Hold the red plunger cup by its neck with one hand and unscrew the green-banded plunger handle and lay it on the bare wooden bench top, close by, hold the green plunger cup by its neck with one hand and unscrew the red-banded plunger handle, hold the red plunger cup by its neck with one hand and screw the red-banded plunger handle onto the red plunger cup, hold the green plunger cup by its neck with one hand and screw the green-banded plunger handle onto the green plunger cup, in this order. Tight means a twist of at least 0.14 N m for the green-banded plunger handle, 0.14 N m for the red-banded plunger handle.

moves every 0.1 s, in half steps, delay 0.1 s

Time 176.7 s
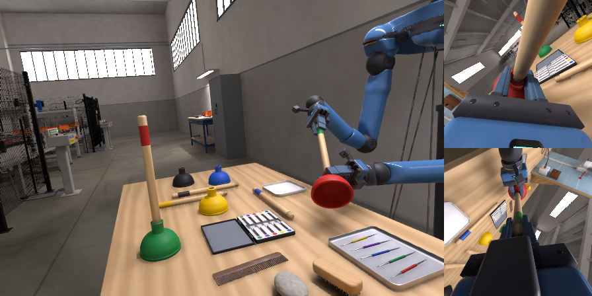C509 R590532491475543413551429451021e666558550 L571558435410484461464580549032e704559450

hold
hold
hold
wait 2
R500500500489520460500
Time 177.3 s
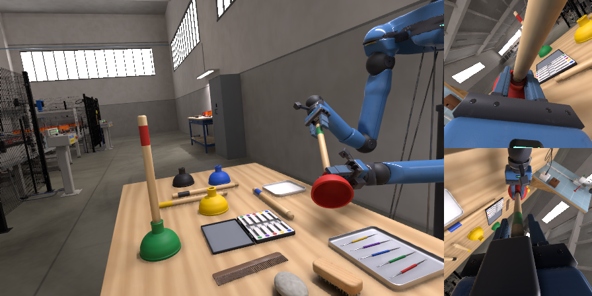C509 R590532491475543413554432451042e666558550 L571558435410484460464580549032e704559450

R500500500477542418500
R503500499472548402500
R503500499472548402500
R500500500472548402500
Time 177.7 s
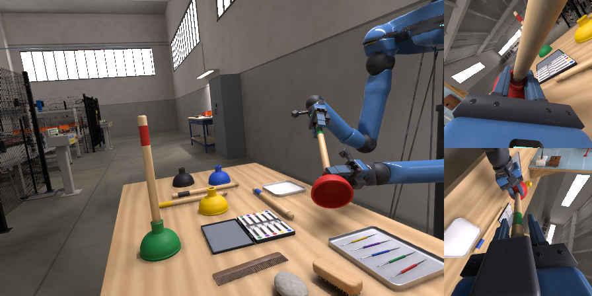C509 R591532491475543413502411455042e666558550 L571558435410484460464580549032e704559450

R500498500472548402500
R500498500474548403500
R501496498475546406500 L500500500503500499500
R498476486478532421500 L504502500515500497500
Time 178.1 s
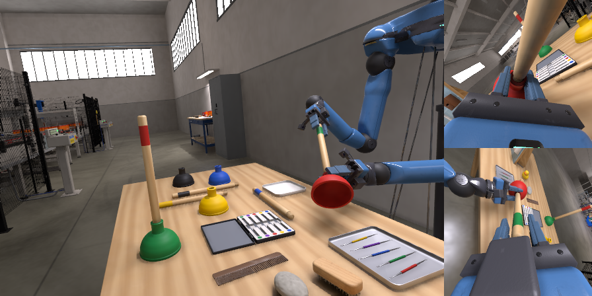C509 R590532491475543413422438491042e665558550 L571558435410484460465580549032e704559450

R496454469481520436500 L510506503529500492500
R493440449480526438500 L512512504542498488500
R491434430480540435500 L513514505550498486500
R489442418486552441500 L517516507553498485500
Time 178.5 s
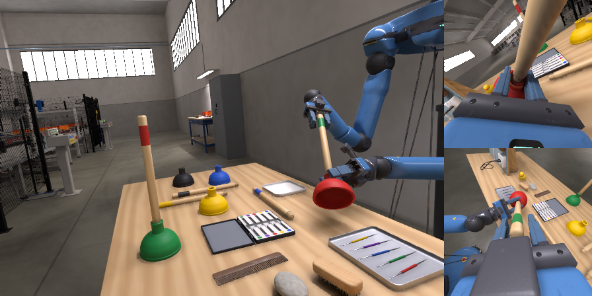C509 R589523484479542412403480513042e657555547 L573559436409497458468570564032e706560450

R489458413494560452500 L517514507552498487500
R490478416502560465500 L514512507547498488500
R491496423509554473500 L511510506540498489500
R490510432515550481500 L509510505536500492500
